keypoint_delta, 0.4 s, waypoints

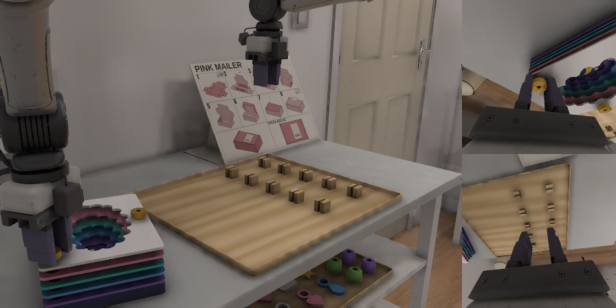R 86 155 1112, -1 100 0, 74 1 68, 30. L -243 301 549, 0 100 0, 30 0 95, 23. Base. Camera 400, 0 29 96, 100 0 0

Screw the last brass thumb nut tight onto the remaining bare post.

R500500501 L500500500505500467494500533 B500500500
